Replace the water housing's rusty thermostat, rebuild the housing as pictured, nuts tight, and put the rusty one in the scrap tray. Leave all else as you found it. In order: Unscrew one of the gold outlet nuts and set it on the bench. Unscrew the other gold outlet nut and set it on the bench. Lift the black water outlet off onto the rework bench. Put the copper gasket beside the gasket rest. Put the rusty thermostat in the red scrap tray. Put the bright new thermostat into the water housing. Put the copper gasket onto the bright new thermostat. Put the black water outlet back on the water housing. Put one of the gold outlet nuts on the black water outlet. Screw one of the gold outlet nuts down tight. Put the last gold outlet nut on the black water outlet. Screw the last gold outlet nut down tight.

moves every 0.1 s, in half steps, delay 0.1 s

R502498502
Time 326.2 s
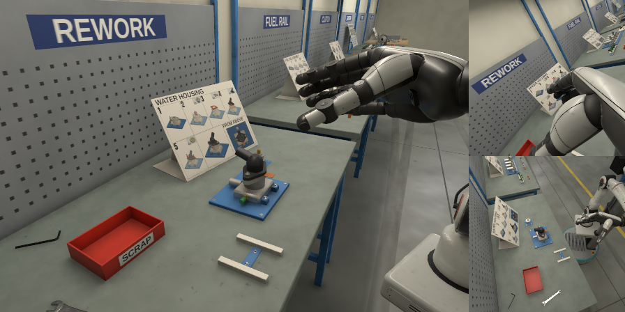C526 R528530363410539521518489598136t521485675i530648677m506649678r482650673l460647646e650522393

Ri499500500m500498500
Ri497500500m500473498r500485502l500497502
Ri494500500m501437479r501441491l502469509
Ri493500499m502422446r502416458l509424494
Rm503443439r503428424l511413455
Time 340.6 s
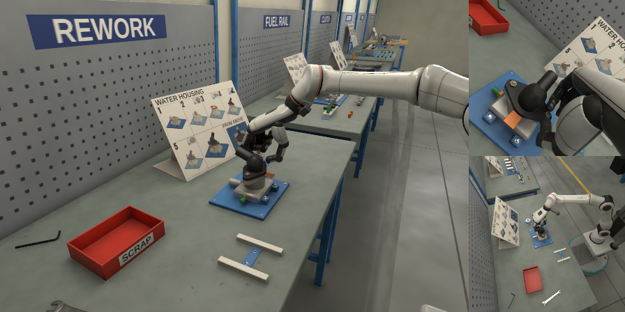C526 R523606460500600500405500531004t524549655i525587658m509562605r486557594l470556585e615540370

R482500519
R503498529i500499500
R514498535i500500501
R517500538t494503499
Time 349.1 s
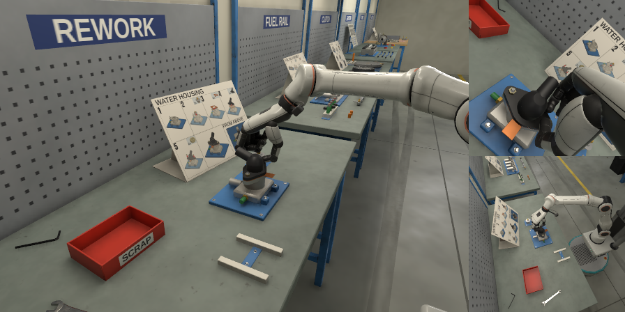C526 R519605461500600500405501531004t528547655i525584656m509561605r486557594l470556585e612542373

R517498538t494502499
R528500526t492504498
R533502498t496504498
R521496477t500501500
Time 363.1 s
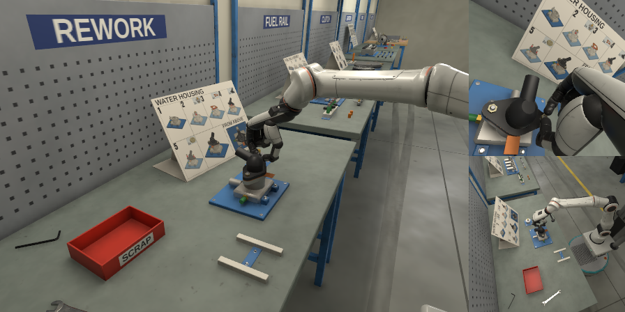C526 R522604463500600500429500570000t524550655i526577657m509563593r486560583l469558575e615538365

R500498500500464502500i501493497m500501497r500501497l500501498
R500498498498462502500
R502498498498462502500
R500498498500462502500
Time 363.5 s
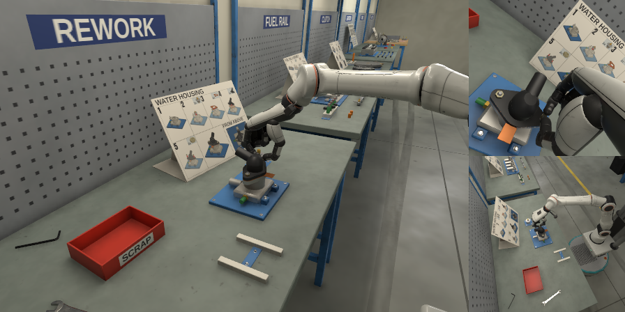C526 R521604463501600501413500550000t524550655i527577657m509564590r486560580l469559573e615539368

R502498498500464502500
R502490498498480502500
R504484501
R512476502
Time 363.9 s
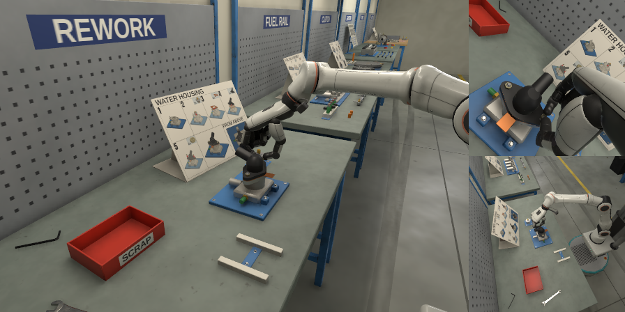C526 R521604463500600501404500528000t524550655i527577658m509564589r486560580l469559573e613541373

R517476505500500500500
R519478508
R517480507
R511488504
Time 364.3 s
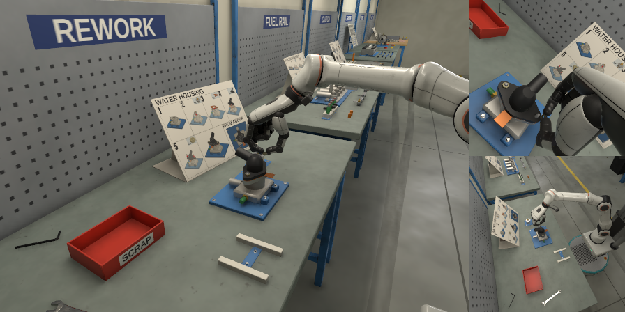C526 R524599464500600501404500528000t524550655i527577658m509564589r486560580l469559573e614541374

hold
hold
hold
R514498503
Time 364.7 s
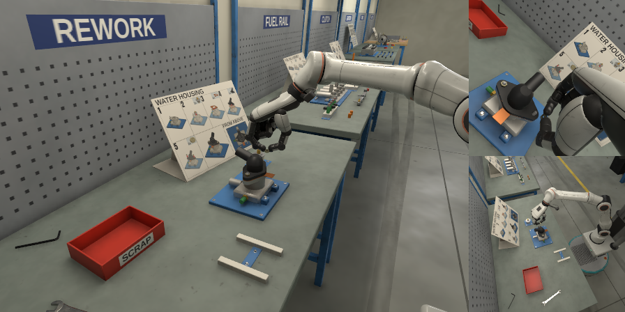C526 R525598465500600500404500528000t524550655i527577658m509564589r486560580l469559573e614541374

R531500510
R553504520
R568510525
R572530528
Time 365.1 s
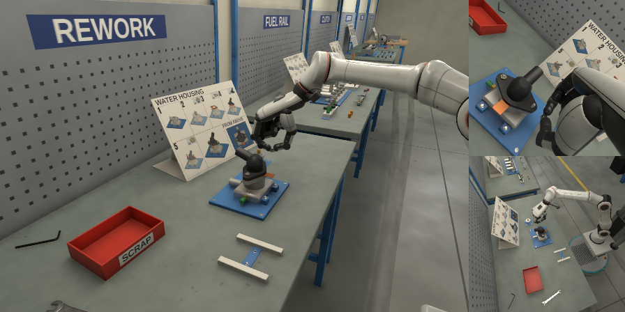C526 R531599468500600501404500528000t524550655i527577658m509564589r486560580l469559573e616541374

R564554527
R545576521
R530586516
R519584510
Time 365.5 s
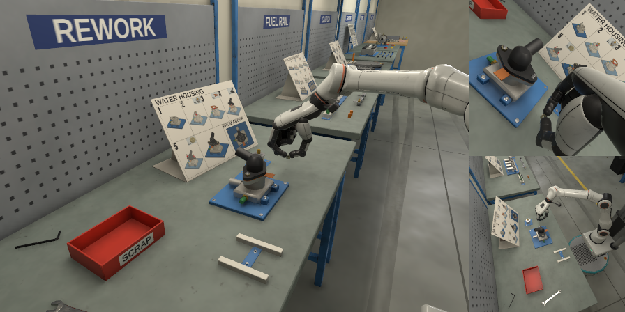C526 R545612474499600500404499528000t524550655i527577658m509564589r486560580l469559573e620541376

R513572507
R509552504
R506534501
R502522498500500500500
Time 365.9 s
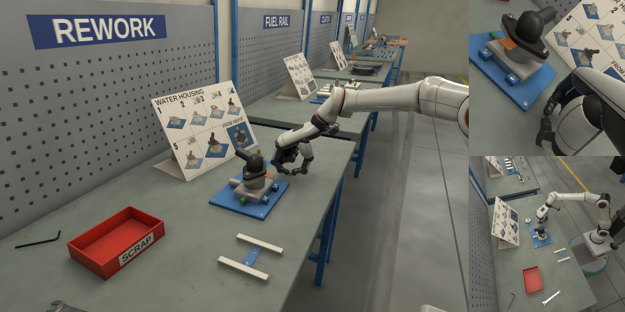C526 R548627476500600500404500528000t524550655i527577658m509564589r486560580l469559573e619542378

R502518498
R502510498
hold
hold
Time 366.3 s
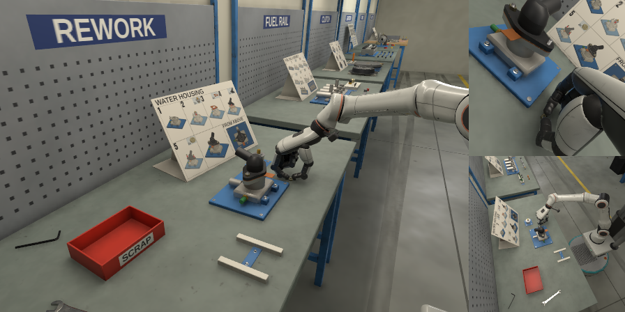C526 R548630476500600500404500528000t524550655i527577657m509564589r486560580l469559573e619542379

Rt501504499i500497499
Rt500501500i500499500
Rt500499500i500501500
Rt500498500i500502500
Rt500497500i500503500
Rt500496500i500503500
Rt500496500i499504500
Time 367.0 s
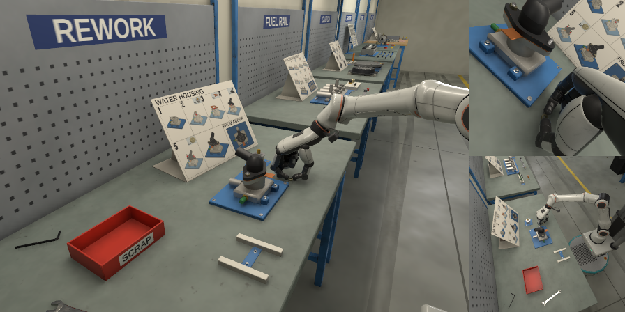C526 R548631476500600500404500528003t524547655i527579657m509564589r486560580l469559573e619542379

Rt500498500i499504500
Rt500501500i499504501
Rt500503500i500503501
R500490498
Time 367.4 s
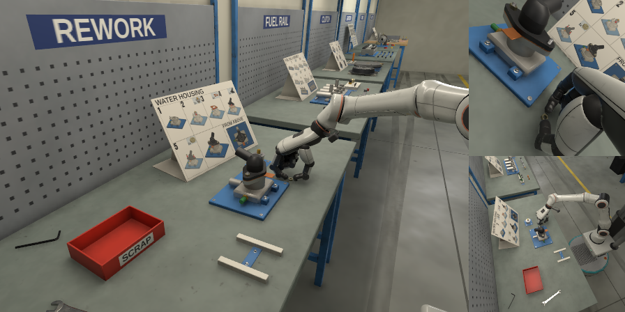C526 R548631476500600500404500528007t524546655i526583657m509564589r486560580l469559573e619542379

R500474498
R499452494i500502500m500499505r500499502l501498503
R499436485i499500499m500499508r500495505
R498420477t500501500m500499508r500498509l501497508
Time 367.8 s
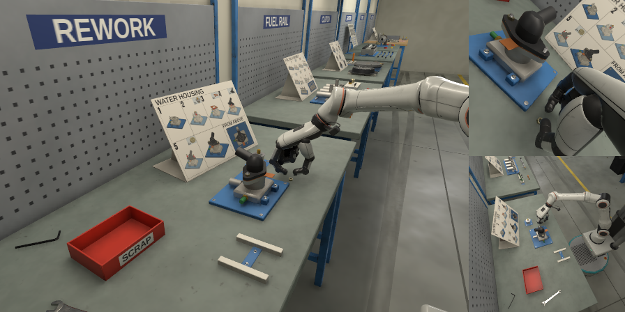C526 R548623475500600500404500528005t524548655i526585658m509563592r486560581l469558574e620542377

R498402469i500499499m499500508r500499506l500499505
R496398458502500500500m499499507r500500504l501499504
R489402451502500498500m500498506r500500503l501500502
R475416438507500495500m500500503r500500503l501500502
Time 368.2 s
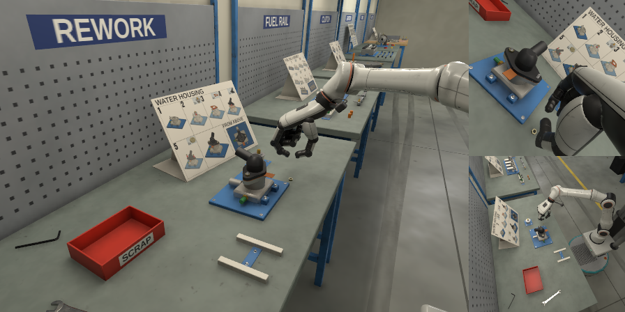C526 R547603468499600502404499528004t524549655i526585657m509562602r486557589l469556580e622538370

R460438423513500494500m500500503r500500503l500500502
R446456410520502494500r500500503l500500503
R440472409522502492500r500500503
R435484422522502492500
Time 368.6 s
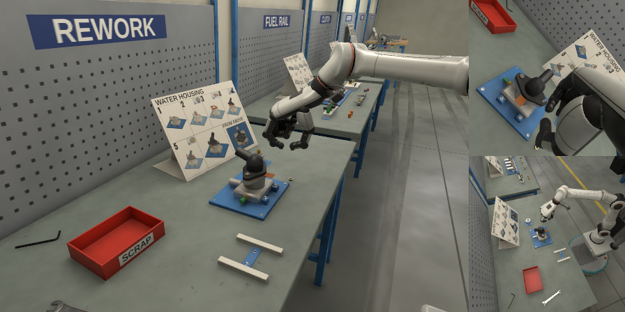C526 R538591451504599513404500529003t524549655i526585657m509561605r486557593l469556583e626535355

R435500445522500494500l501499501
R435516467517500495500
R436528484515500497500
R443528491513500498500
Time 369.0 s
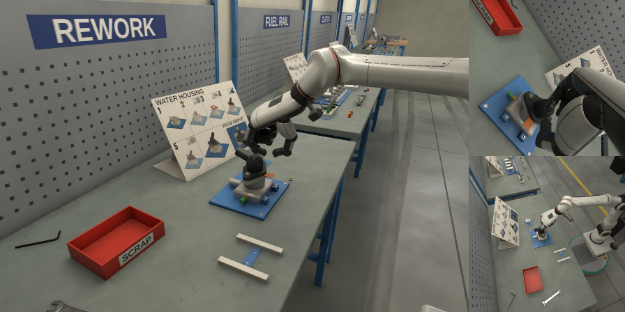C526 R523592442510596527405501531003t524549655i526585657m509561606r486557594l470555585e627534349

R456522494511500498500
R472514497508500500500
hold
R502500500
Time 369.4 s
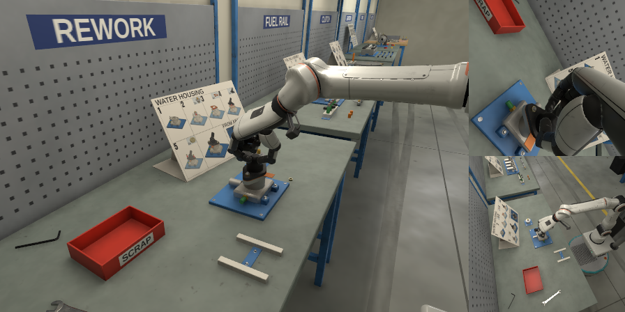C526 R514596441512593534405501531003t524549655i526585657m509561606r486557594l470555585e623535351

hold
hold
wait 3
R502498502
hold
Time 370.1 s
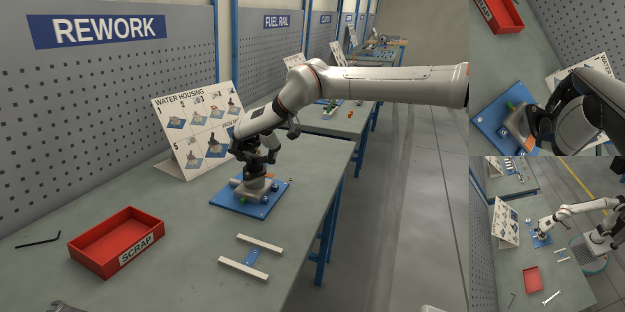C526 R515596441511593534405500531003t524549655i526585657m509561606r486557594l470555585e623535351

hold
hold
R494506497
R485514493
R475520491
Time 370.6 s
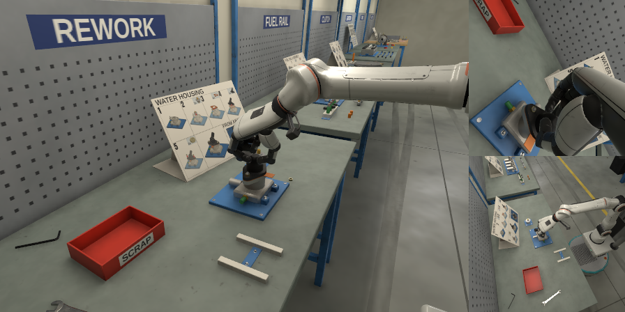C526 R513597441511593534405500531003t524549655i526585657m509561606r486557594l470555585e622535352

R469524490
R473524491
R483522495
R491520494
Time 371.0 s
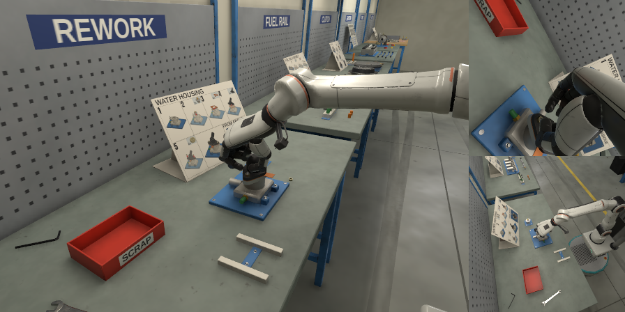C526 R508602439511593534405500531003t524549655i526585657m509561606r486557594l470555585e619535353

R498518500
R506510513
R512502525
R514502533
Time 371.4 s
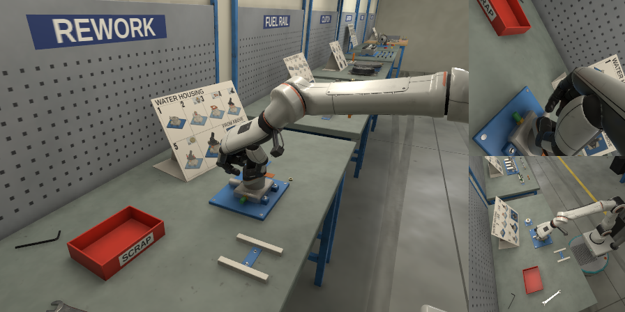C526 R507605440511593534405500531002t527550653i526585657m509561606r486557594l470555585e617536354

R518504536
R529504528t492498503
R540506516t491496504
R530504502t485493505
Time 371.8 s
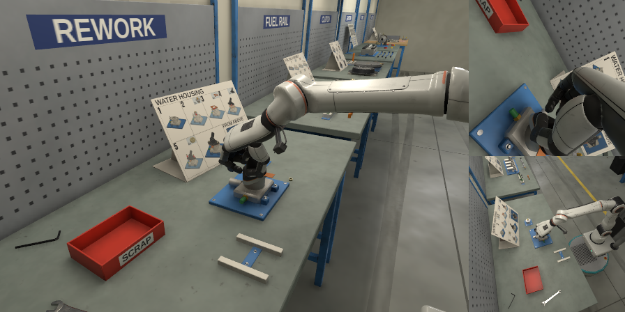C526 R509605442511594533405500531000t536556650i526585657m509561606r486557594l470555585e619535353

R514502490t483489507
R495502471t497498500
R490502469t503501499i500498500
R479504482
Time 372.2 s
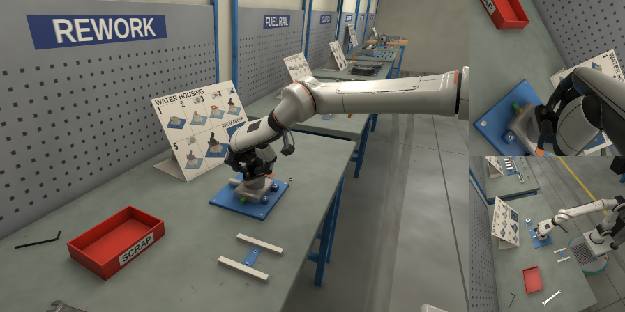C526 R512605441510593534405499531007t520547656i525588658m509561606r486557594l470555585e621535352

R473502503i500495499
R482500519i500498499
R501498527i500499500
R510498532t499504499
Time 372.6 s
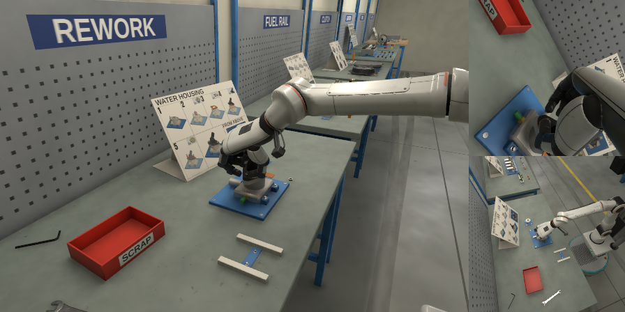C526 R507606440511593534405500531006t525545656i525584657m509561606r486557594l470555585e618536354

R514500533t499505498
R524502515t500505499
R535502497t500502499i500500499
R525502485t500499500
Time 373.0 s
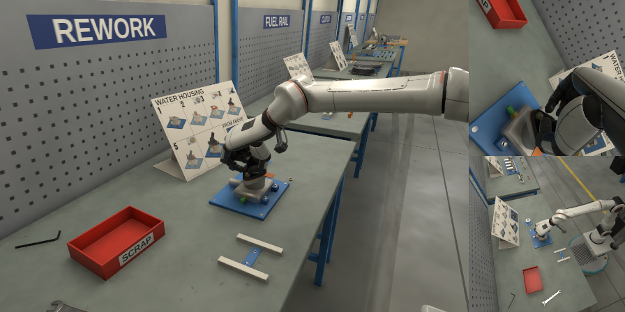C526 R510605444511593535405500530002t524549654i525584657m509561606r486557594l470555585e618536355

R507502475
R493500470
R490502468i500498500
R479502482
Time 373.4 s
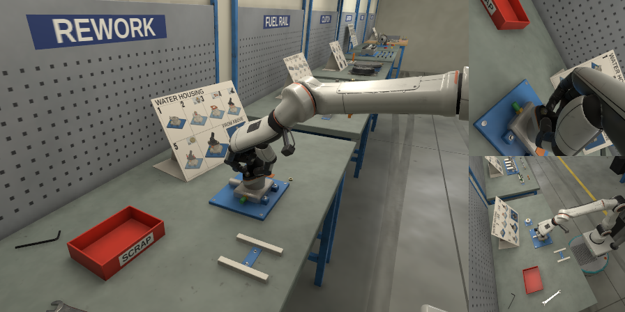C526 R511605440510593534405499531005t524549654i525588657m509562606r486557594l470555585e621535352

R473500503i501495499
R482500519i500498499
R501498527
R512498535t498503500
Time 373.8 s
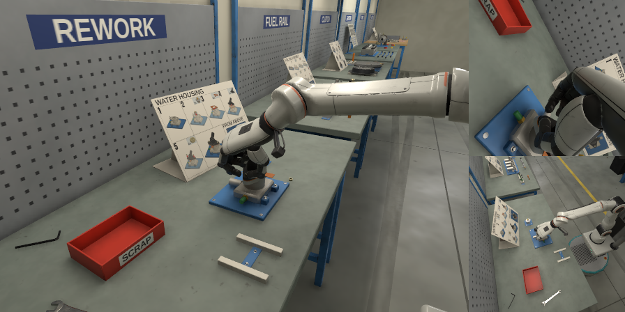C526 R507606439511593534405500531005t527546655i525584657m509561606r486557594l470555585e618536354

R515500538t495505500
R523500517t498505499
R535500497
R525502485t500500499i501500500
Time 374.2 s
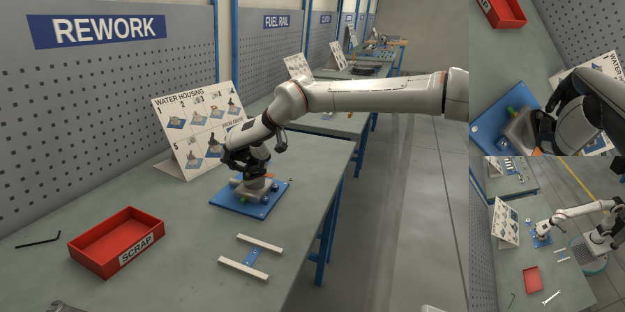C526 R510605444511593535405500530002t524550655i525584656m509561606r486557594l470555585e618536355

R505502474t501499500
R493500470
R492502466i500498500
R499504475i500496499
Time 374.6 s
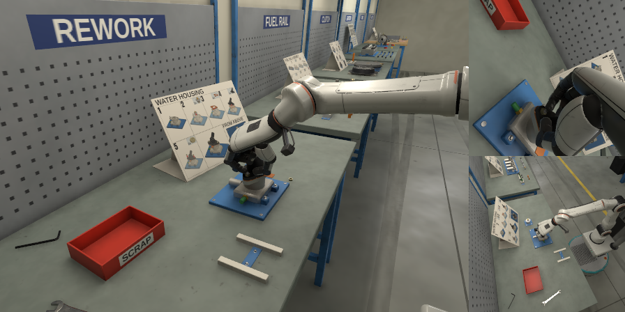C526 R511605440510593534405499531004t524549654i526588658m509561606r486557594l470555585e621535352

hold
Ri500495498
Ri500494497
Ri500493497
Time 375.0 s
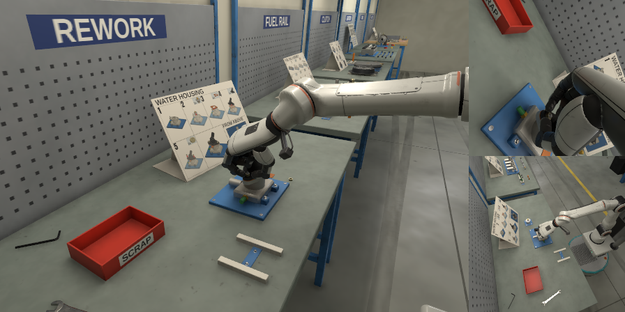C526 R511605437511593534405500531004t524549654i525588658m509561606r486557594l470555585e621535351

R500498500i501493497
R485498505i501493497
R475498514i501494497
R486498522i500499500
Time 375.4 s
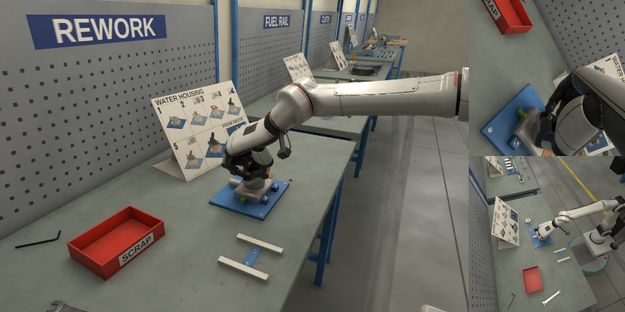C526 R508605438511593534405500531001t524549654i526582655m509561606r486557594l470555585e618536354

R503498527i500502501
R510500534i499503501
R514500533t496505499
R526502513t498505499
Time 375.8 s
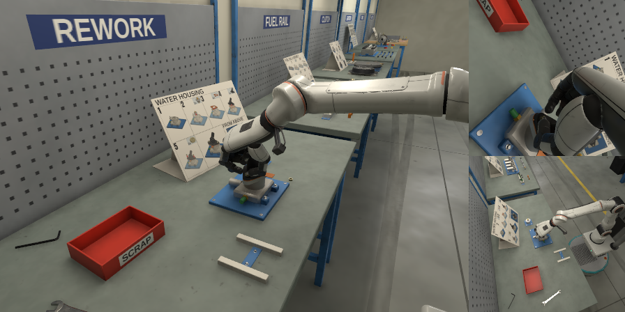C526 R508605444511593534405500531005t524546655i526583656m509562606r486557594l470555585e617536356

R536500495i500501501
R526502483t501500500
R505502474
R494500468
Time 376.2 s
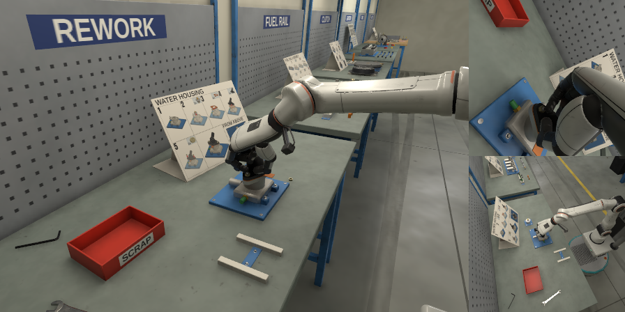C526 R513605443510593535405499531002t523550654i525585657m509562606r486557594l470555585e621535353

R488502467t500499500
R476504485i501495498
R470502507
R484498521i500498499
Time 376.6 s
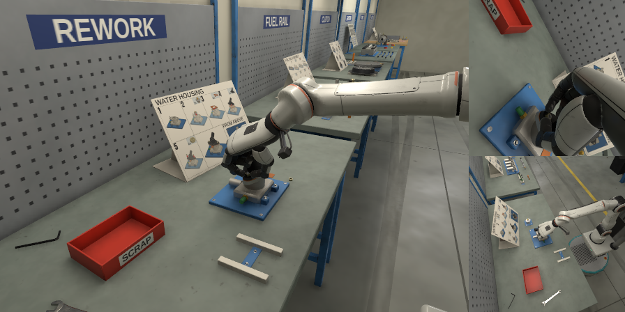C526 R508605438511593534405500531003t524549654i526585657m509561606r486557594l470555585e618536354

R501498529i499500500
R511498537t497504499
R516500536t495506499
R526502513t498506499
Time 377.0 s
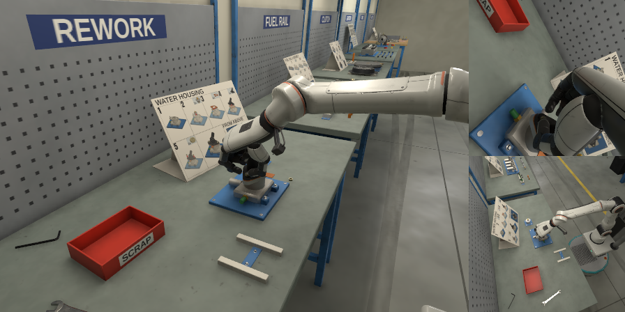C526 R508605444511593534405500531005t524547655i525584657m509561606r486557594l470555585e617536356

R536500495t500502500
R526500483t501499500
R505500474
R494500468
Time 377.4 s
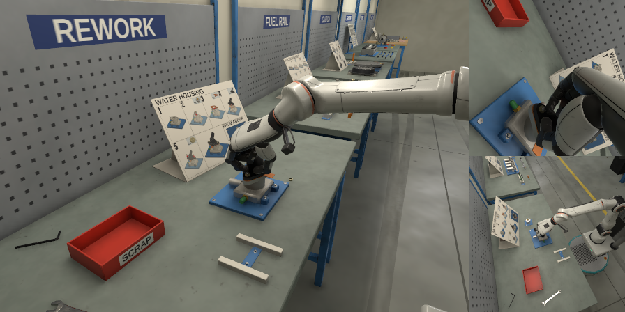C526 R513605443510593535405499531002t524550654i525585657m509561606r486557594l470555585e621535353

R488504467i501498499
R477504483i501495498
R470502507i501495498
R482498521
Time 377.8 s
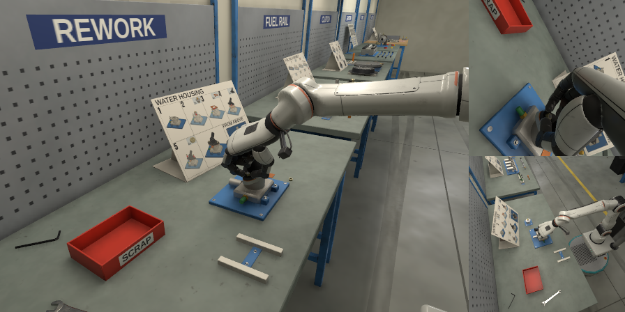C526 R509606438511593534405500531003t524549654i526585657m509561606r486557594l470555585e620535352

R503498529i499500500
R511498537i500501500
R515500538t494504499
R526500515t496506499
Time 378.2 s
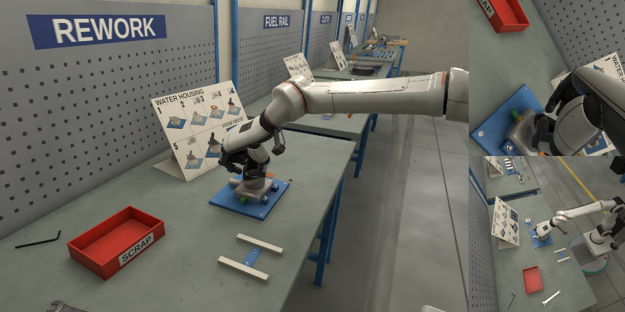C526 R508605443511593534405500531007t526545655i525584656m509561606r486557594l470555585e617536355

R536500493
R526500483t501500500
R505500474
R492500468
